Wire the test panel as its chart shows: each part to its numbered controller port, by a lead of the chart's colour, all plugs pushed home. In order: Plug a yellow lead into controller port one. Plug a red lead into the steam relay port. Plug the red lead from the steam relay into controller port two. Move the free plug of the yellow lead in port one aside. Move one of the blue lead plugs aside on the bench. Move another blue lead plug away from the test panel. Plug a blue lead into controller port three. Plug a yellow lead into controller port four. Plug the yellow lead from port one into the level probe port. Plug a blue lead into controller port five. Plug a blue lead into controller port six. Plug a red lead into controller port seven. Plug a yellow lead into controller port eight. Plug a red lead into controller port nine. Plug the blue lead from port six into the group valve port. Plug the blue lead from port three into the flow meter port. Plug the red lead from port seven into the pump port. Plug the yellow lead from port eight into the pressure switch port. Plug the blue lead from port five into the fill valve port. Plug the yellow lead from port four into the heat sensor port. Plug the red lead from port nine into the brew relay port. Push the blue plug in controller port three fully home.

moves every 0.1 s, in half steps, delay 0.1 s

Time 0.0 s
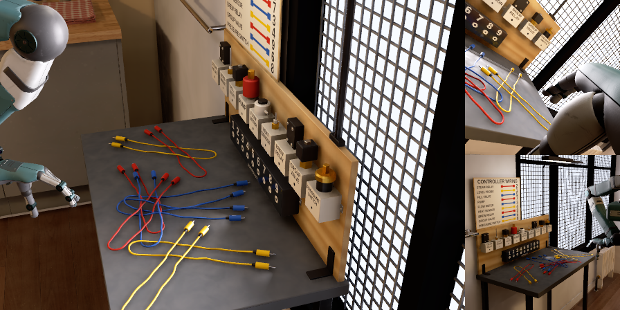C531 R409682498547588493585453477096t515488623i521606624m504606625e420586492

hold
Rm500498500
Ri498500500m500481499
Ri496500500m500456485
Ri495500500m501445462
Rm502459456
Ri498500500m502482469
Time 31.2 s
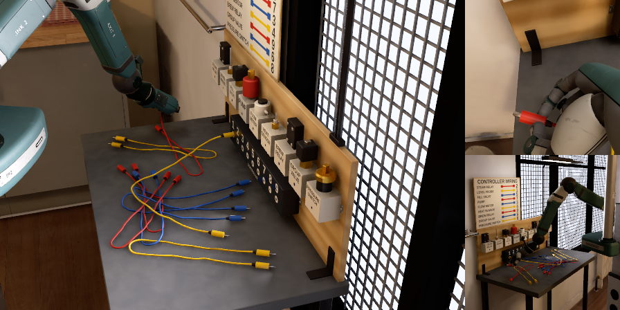C531 R453688634477562575591540495001t519534606i520556607m507545563e413571555

R544452516509562549500t502518489i502483489
R544452516508564548500
R542452517507564546500
R544454519504562543500
R546460519502558537500
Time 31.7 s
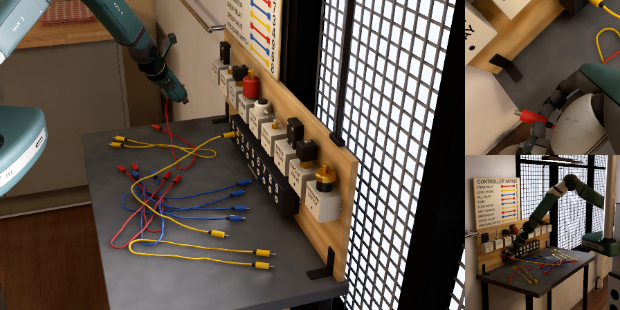C531 R465676638499550587551575458001t519535606i519556607m507545563e412567552

R549474519500546528500
R551486518500534518500
R547500516499518508500
R537506511
R522508505t501517490i503485490
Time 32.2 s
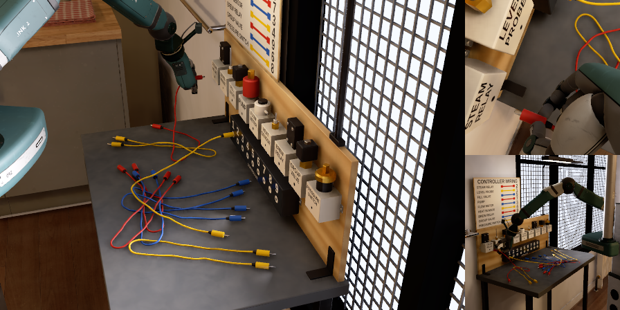C531 R477670643519551584516583446001t519535606i519556608m507545563e416573554

R508502501500500500500t500513493i502489493m500500499
Rt500508495i501492495m500501498
Rt500508496m500500499
Ri499492495
Ri502493496
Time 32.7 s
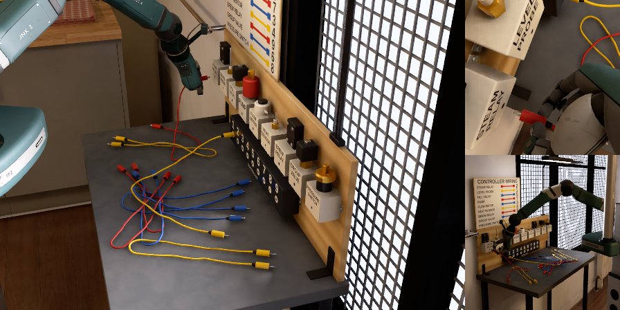C531 R480671644519552583515582445002t519534606i518556607m507546561e417575555

hold
hold
hold
hold
hold
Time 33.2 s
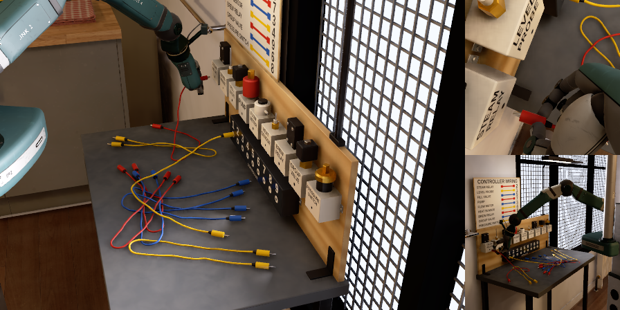C531 R480671644519552583516582445001t519534606i520556608m507545562e417575555

R507498502503508503500
R512498505504514505500
R514498504
R511500501500504503500
R510498502
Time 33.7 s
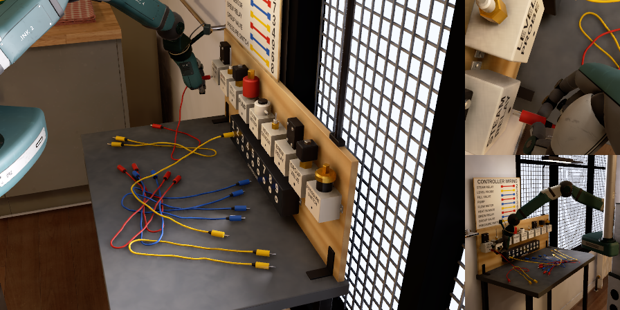C531 R482670645523551583510583446001t519534606i520556608m507545562e418577556

R510500502500500500500
R508500501
R508498501500500500500
R508498504498502501500t502510494i501491494m500500501
R511498504497502503500t502512493i501489493
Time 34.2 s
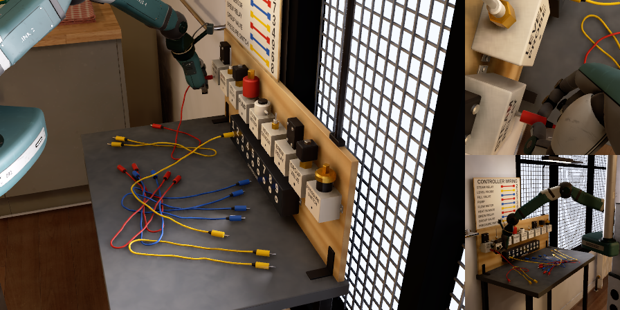C531 R484670645523552582510583445001t518534606i520556607m507545562e419578556

R512496505497504503500t503514492i502487492
R514498504497504503500t503516491i502486491
R515498506497502503500t504517490i503484490
R518500506t504518489
R519500505
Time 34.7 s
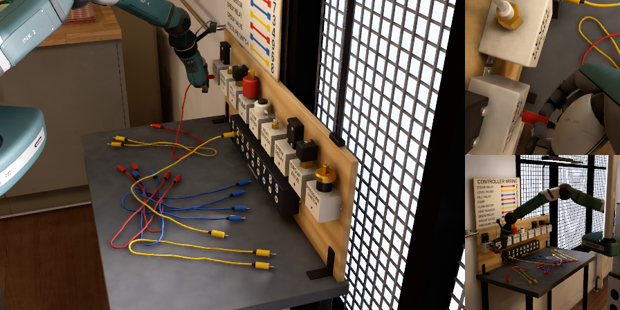C531 R485670646523554581507582443001t518535606i519556607m507545563e420581557

R517502504
Rt503518490i504483489
hold
R507500502503500497500
R500502500505498496500
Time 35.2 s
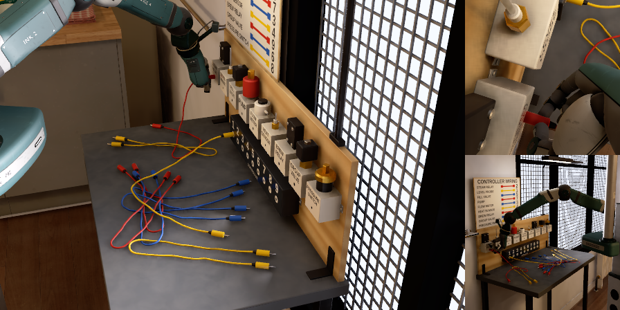C531 R487670646524554581507582443001t516535605i518557608m507545563e421582557

hold
R500502500
R501502502
hold
Rt503514493i503487492
R500502500t501505498i501495498
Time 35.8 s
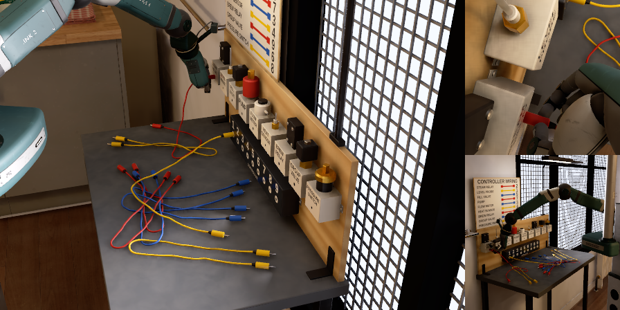C531 R487670646524552582509583445001t516535606i519556608m507545563e420581556

Rt500499500i500501500
Rt500497500i500503500
R499498498t500495500i499505500
R489490486t501492502i499508500m500499505
R474476472499498498500t501494501i499506500m500498507
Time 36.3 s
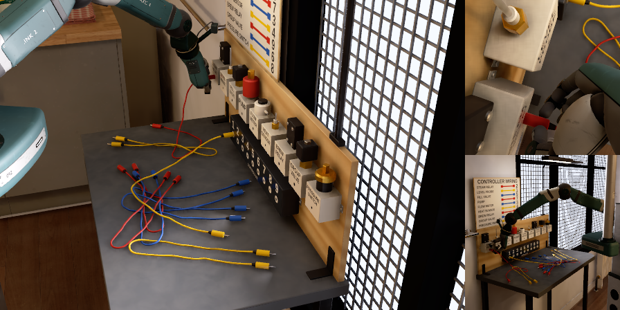C531 R487670645524552582508583444007t516531606i518560608m507545563e420580556

R450466464499488496500t502499500m500498507
R428466463495474491500t501502499m500500506
R412476471492454484500m500500505
R410490478488438476500
R423504488486424467500
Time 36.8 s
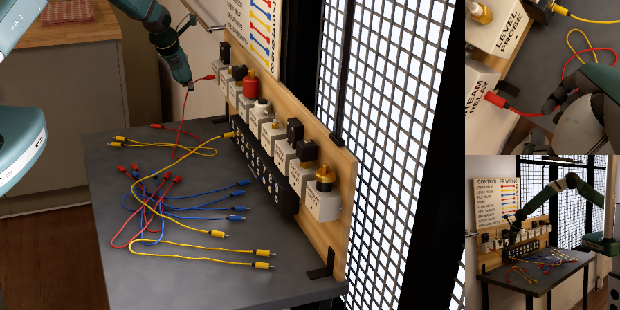C531 R470663637509554584529579446011t517528606i517565608m507543573e413565550

R444516494482416463500
R460524502481412458500
R468526505480410457500
R469526507480410454500
R469526507479410452500
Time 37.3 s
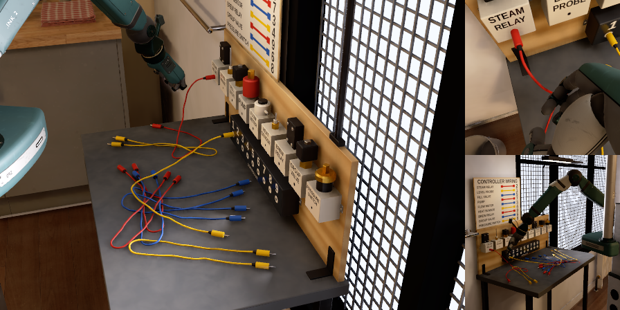C531 R457669636472569566583553480011t517529606i517565608m507543574e409561548

R469526507481410451500
R468526508479410450500
R465526508478410448500
R462528508478410448500
R465534508478410445500
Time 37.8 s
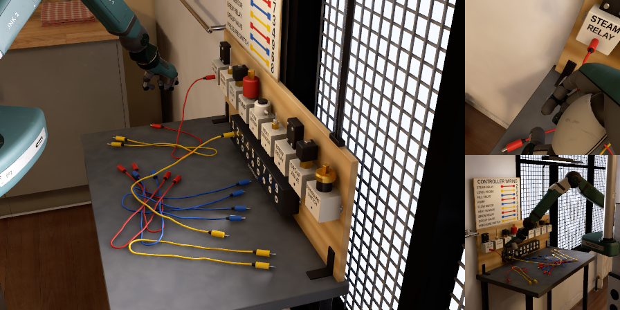C531 R449676636471592526587515547011t517529606i517565608m507543574e408563551

R472542510478412445500
R487560516482424450500
R500578518486438457500
R510584518490458469500
R513578513494474479500
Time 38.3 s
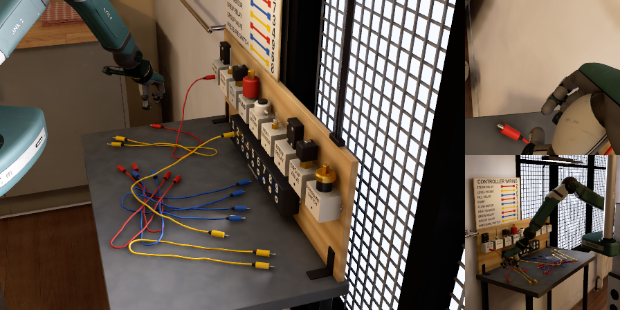C531 R446692638505600501542497591011t517529606i517565608m507543574e408571558

R509564508497486490500
R504550502
R500526500
hold
R500500500
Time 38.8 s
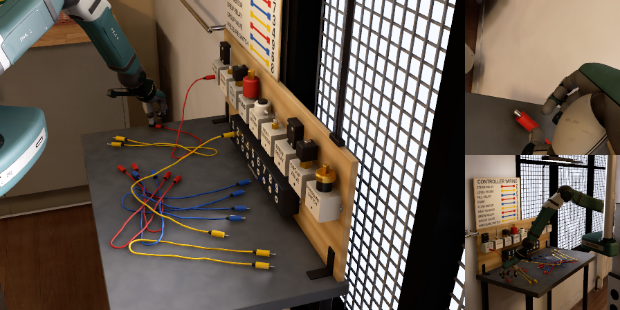C531 R448704640512599499534497594010t517529606i517565608m507543574e410583564

hold
R500502500
R500512500501502502500
R500522500
R501528502
R501526502
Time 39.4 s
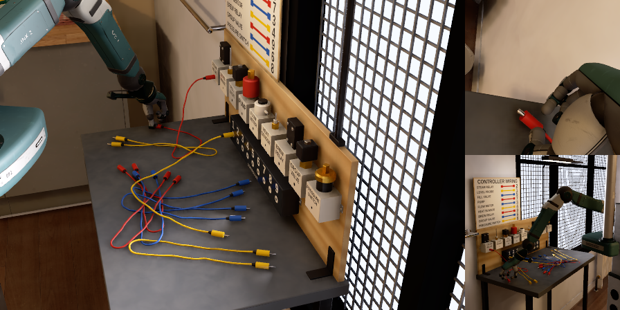C531 R448707640511599500535496594010t517529606i517565608m507543574e411585565

R500516500
hold
hold
Rt501504500i501495500
hold
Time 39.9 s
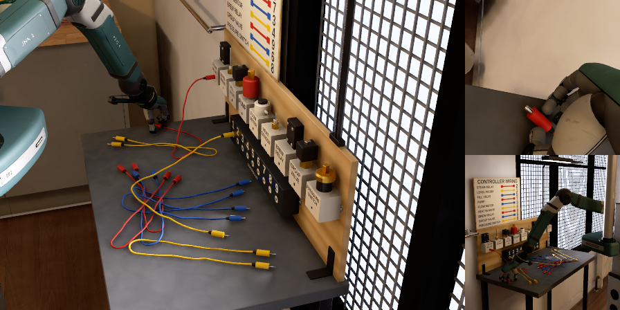C531 R448710640511599500535496594010t517529606i517565607m507543574e411587566

hold
Ri500496501
Rt500502501i500496501
R500504497i500496501
Rt500501499i500498499
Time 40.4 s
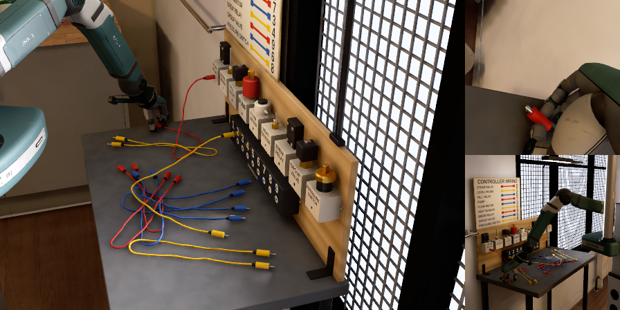C531 R448710640512599500535496594003t518533606i518559608m507543574e411587566

Rt501508495i502492495m500500498
Rt502515491i503486490m500500497
Rt502517491i503484490m500500497
Rt502517492i503483491m500500497
Rm500500497
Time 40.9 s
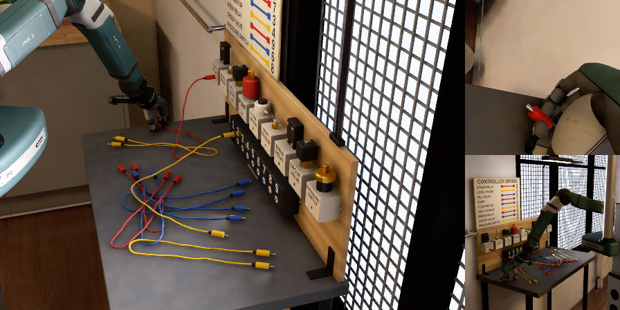C531 R449710640512599500535496594000t518536604i520557606m507543571e411587566

Ri503483490m500500497
Rt502516491m500500497
hold
Rm500500497
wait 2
R502502499m500501498
R502488499
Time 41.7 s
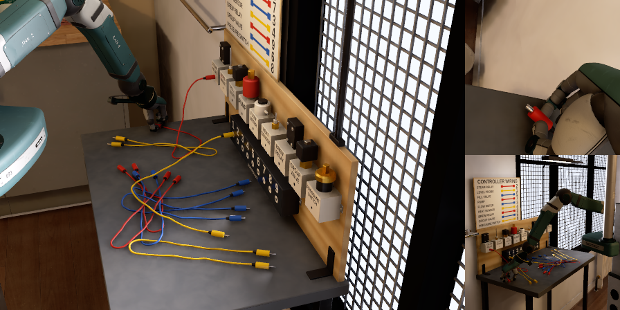C531 R448710640512599500535496594000t518536605i519557607m507543565e411587566

R507474499498502501500
R527476501500504500500
R542492501500506500500
R537514501500506500500
R518526500501508504500
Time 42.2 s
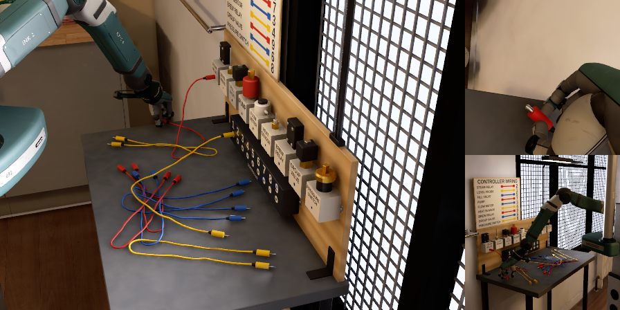C531 R454707640511599499538496593000t518536605i519557607m507544563e413586564

R504522499510528518500
R500508497522552533500
R501504494531564541500
R501504494536566540500
R501504494540560537500
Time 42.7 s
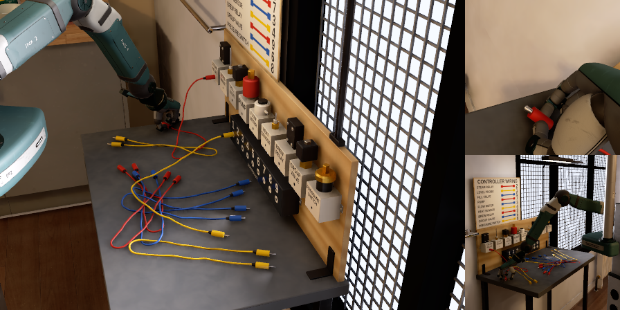C531 R454710641490598515569496572000t517536604i519557607m507544563e415589564

R501506494544554531500
R499506496548548528500
R499508496547540523500t503515492i504483488m500501499
R497508497530524514500
R497506497514510507500
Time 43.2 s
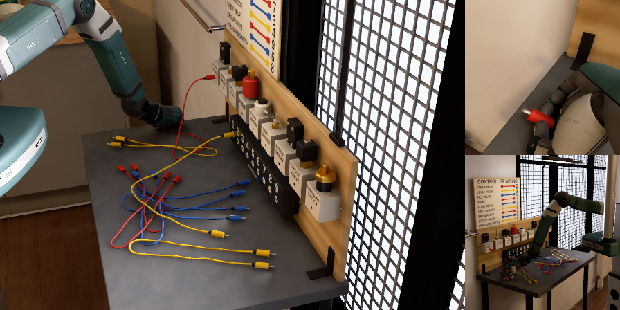C531 R454709642482581556593496536000t517536604i519557607m507545563e417592564

hold
hold
hold
Rt503513494i503485491
Rt501506498i501493497
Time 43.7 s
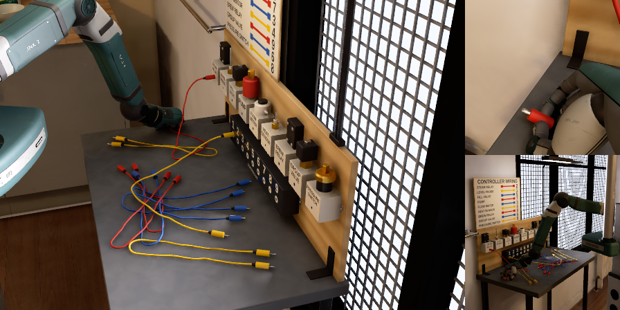C531 R454709642482579559594496534000t517536604i519557607m507545562e417592565

Rt500499500i500501500
Rt500497500i500502500
R497504500t500496500i500504499
Rt499493503i499507500m500499504
Rt499492503i498507500m500498507
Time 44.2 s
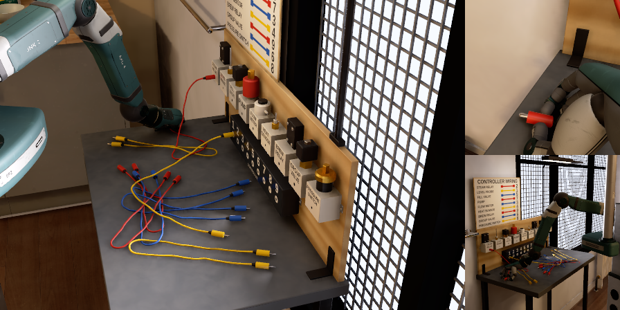C531 R454710642482579559594497534005t518533604i519560607m507545562e417593565

Rt499491503i499505501m500499508
Rt499492502i500501500m499500507
hold
Ri500499500m500500503
R499496498m500500502
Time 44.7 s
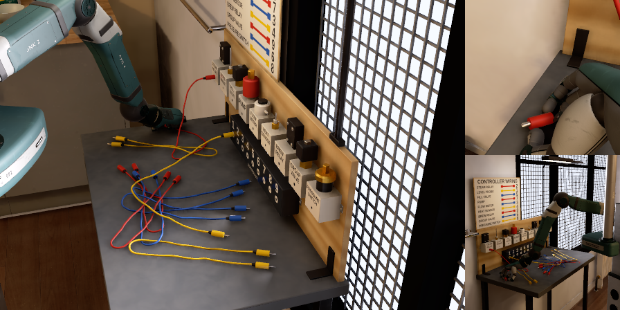C531 R454709642482579559594497534014t518526605i517566607m506544573e417593565

R499486498t498497501
R500476500t498498501
R500472500t500503500
R500480500t501505500
hold
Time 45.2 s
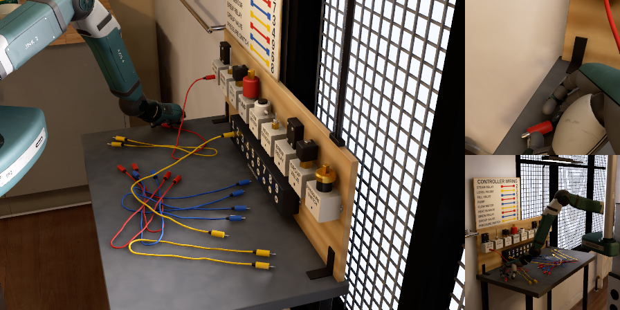C531 R454705642482579559594496534015t517525607i517566607m506544574e416589564

hold
R500480500497496497500
R500460500492492494500t500501499i500497499
R503446500480480482500t500501500i500499500
R503448500467466473500t500502499i501496499m500500499
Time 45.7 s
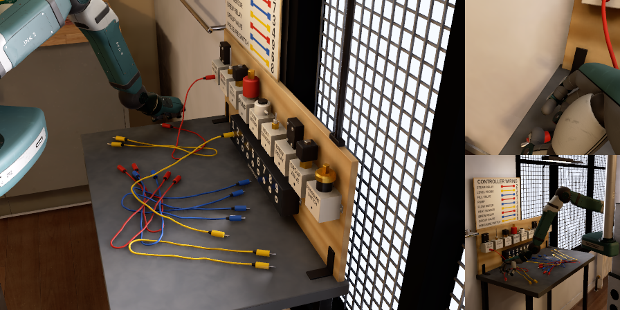C531 R454700642482581555592495538010t518529606i518565607m506544574e415585562

R504454502457452463500t500500501i500501500m500500501
R503466503450440458500t500499500
R501492502449436457500t500499500i499502501m500500501
R503516500454438460500
R503536500463448468500
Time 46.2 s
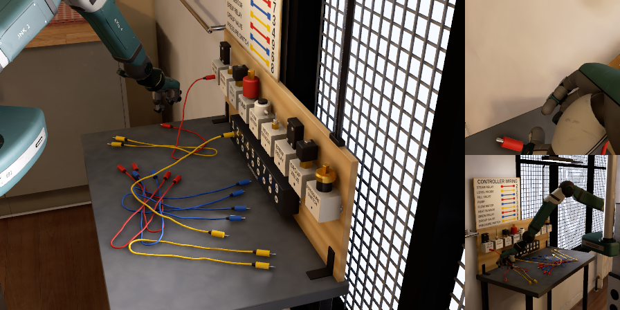C531 R456693640498599514561490578010t517529606i517565608m506543575e413576559

R503544500473460476500
R502548499484476487500
R500542500
R500526500
hold
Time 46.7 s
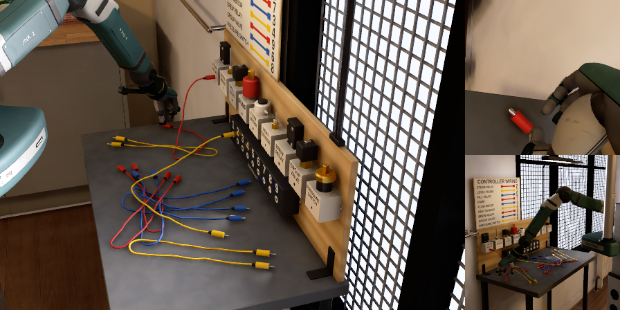C531 R457704640511599499539497592010t517529606i517565608m506543575e414584563

hold
hold
R500512500
R501526502
R500530500
R500526500
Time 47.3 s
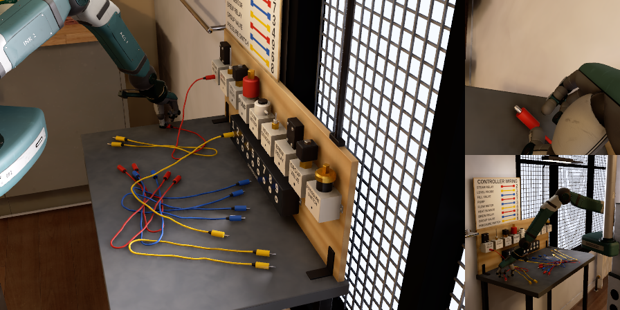C531 R457706640511599499539496592010t517529606i517565608m506543575e414587564

hold
R500506500
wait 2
Rt500504500i500496500
Rt501507498i501494498m500500498
Rt501514494i502487494m500500497
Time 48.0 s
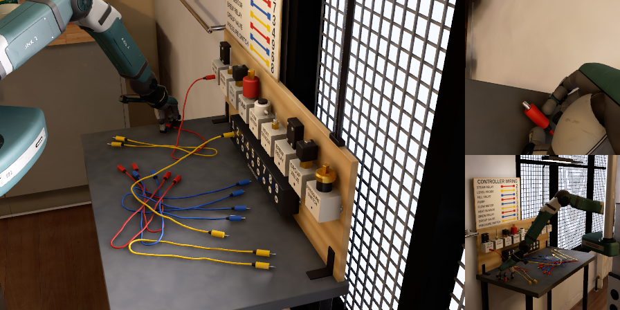C531 R457710640511599499539496592010t517529606i518565607m506543575e415590565

Rt502518491i503483491m500500497
Rt501513494i502488494m500500497
Rt501509497i501491496m500500497
R502502499503504503500t501506498i500493497m500500497
R502502499510526518500t501502499i501496498m500500497
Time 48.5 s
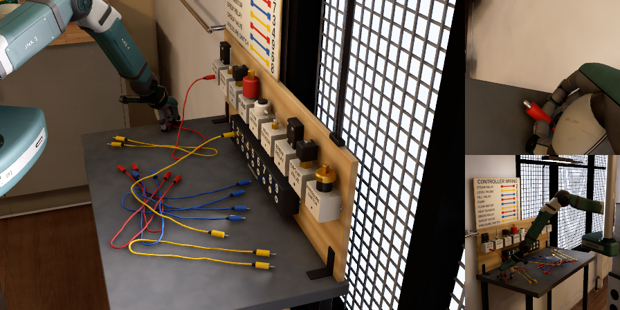C531 R457710640511599499539496592000t518537604i518559606m506543570e415590565

R502502496519550533500t500498501i500501500m500500497
R502502496529562541500m500500497
R502502496535562539500t500498501i499501501
R499502496538558534500t501500501i500498501m500501500
R499504496543554530500i500498500
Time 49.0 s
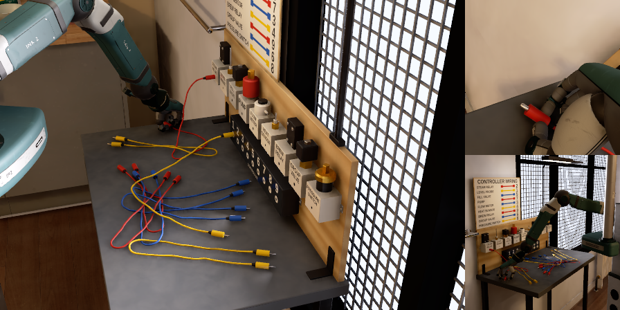C531 R456710640488598518572496569002t517535605i518561607m506544566e416590564

R499506496546548527500m500500502
R500506497543540521500t500500501m500500503
R499506498529524513500i500499500
R499506498512510505500m500500503
Rt499499501
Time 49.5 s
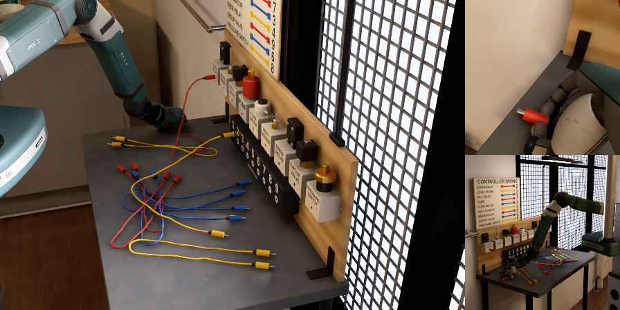C531 R456709641482582555593497536002t518535605i518560607m506544568e417592564

Rm500500502
Rm500500502
Rm500500502
Ri500499500
Rt500503499i501496498
Rt501510496i502490495m500500498
Rt501516491i503484490m500500497
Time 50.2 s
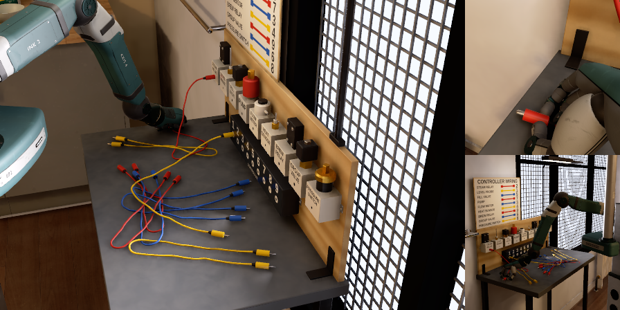C531 R456710641482581556594497535001t518535605i518559607m506544572e417592564

Rt501517491i503484490m500500497
Rt501517490i503484490m500500497
Rm500500497
Rm500500497
Rm500500497
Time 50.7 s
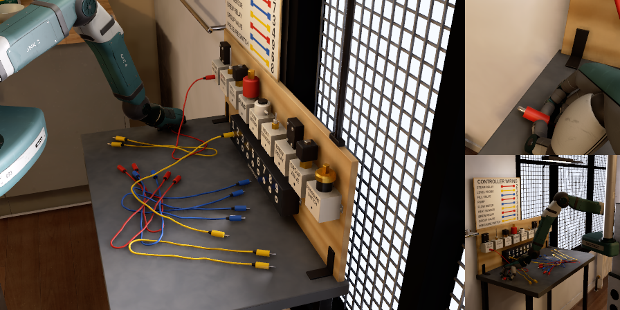C531 R456710641482581556594497535000t519537605i519558606m506544567e417592564

R500500500
R500496500m500501498
R500490500
R500480500t501514493i502487493m500501498
R500474500t501512494i502489494
R500470500
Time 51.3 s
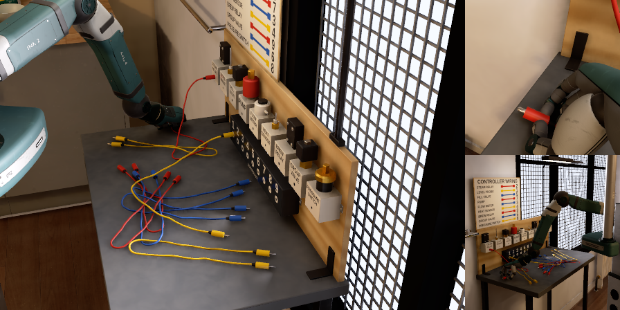C531 R456708641482581556594497535000t518537605i520558606m506545563e417591564

R500474500
hold
Rt502510494i502490495
Rt502507496i501493497
hold
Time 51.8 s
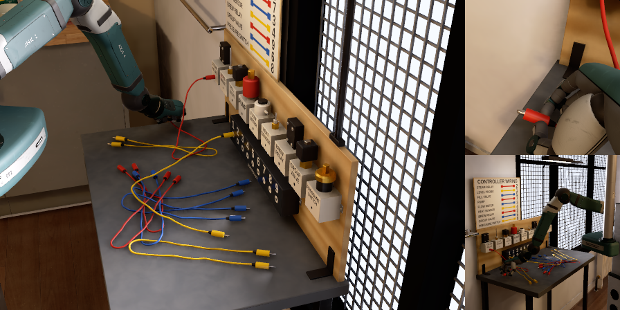C531 R456703641482581556593497535000t517537605i519558607m506545562e416587562

hold
R491484489501502504500
R481468474502508509500
R463458448502514519500
R448462427504522527500t501509496i502492496
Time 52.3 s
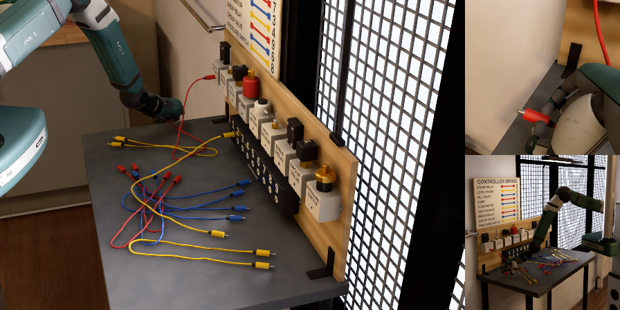C531 R454700639481580557594499533000t518536605i518558607m506545562e415583561

R451466411506532536500t501511495i502490495
R464468403506540542500t501513493i502489493
R486468401506548545500t502514492i502487492
R504470404504554546500t502516491i503485491
R520472408506560545500t503518489i504484490
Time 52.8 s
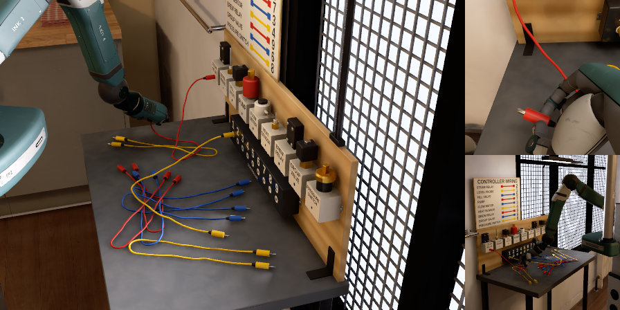C531 R445691617476570567596528505000t518537605i519558607m506545562e412566551

R531474412504564543500i502484490
R546476418505566540500
R561478426505568540500
R580482440505566535500
R593486450505564532500
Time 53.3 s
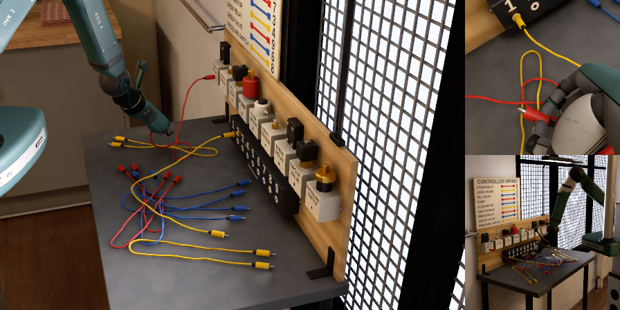C531 R455684597493560580568561460000t518537605i519558607m506545562e413556539

R604490456504564530500
R606498462504562527500
R600528477502548519500
R591560495503530510500
R583570510501516504500
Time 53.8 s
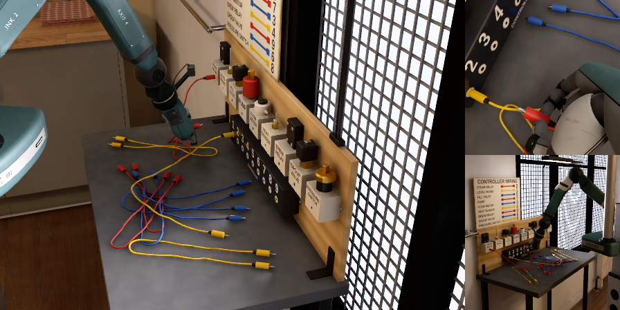C531 R480683588521558579524575438000t518537605i519558607m506545562e421559534

R574558514500508500500
R559536511
R543520509
R524508504
hold
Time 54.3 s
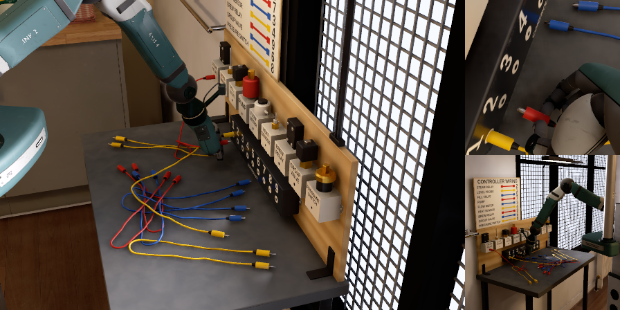C531 R497696591526559577517575436000t518537605i519558607m506545562e432574539

R502500499
hold
hold
R505498503501506502500
R509498505503510503500
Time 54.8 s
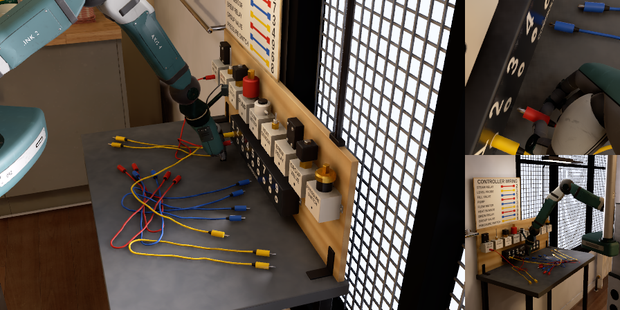C531 R498697592526559577518575437000t518537605i519558607m506545562e433574539

R511500507
R511500504
R511498504
R511498501
R510496500
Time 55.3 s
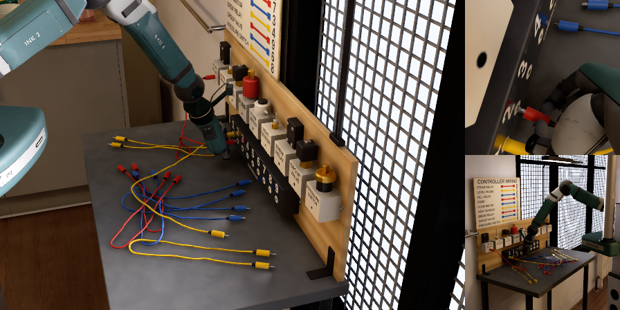C531 R501696593528558576514576437000t518537605i519558607m506545562e434576539

R512494495498502501500
R513492497498504504500
R514492499498504504500
R518494503500504503500
R521494503500504503500
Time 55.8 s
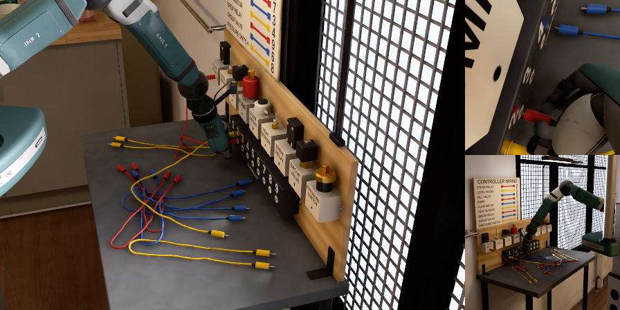C531 R502695592528560575511576435000t517537605i519558607m506545562e434576539

R522496505
R521496506
R518496503
R515496503
R510498502502498496500
